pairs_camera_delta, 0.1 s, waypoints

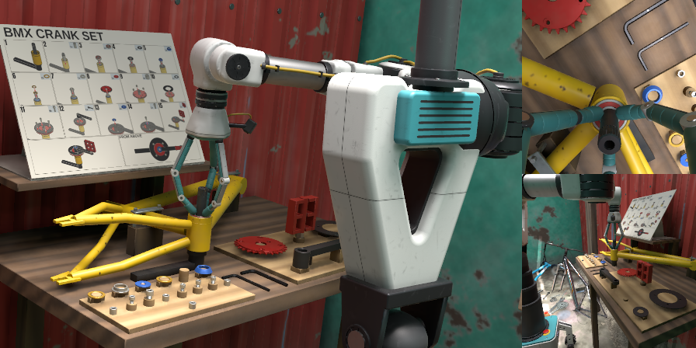R -117 69 1534, -11 97 22, -25 19 -95, 15, tips 0 -14 198, 12 7 198, -11 7 198. Base. Camera 531, 11 -97 -22

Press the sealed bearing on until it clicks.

position x=+0 y=-2 z=+0 rotation rx=-0.3 ry=-0.5 rz=-0.1 grip=+1 thumb thumb_x=+0 thumb_y=-1 thumb_z=+0 index index_x=+0 index_y=+0 index_z=+1 middle middle_x=+1 middle_y=+0 middle_z=+0 | base forward=+0 left=+0 turn_left=+0.0
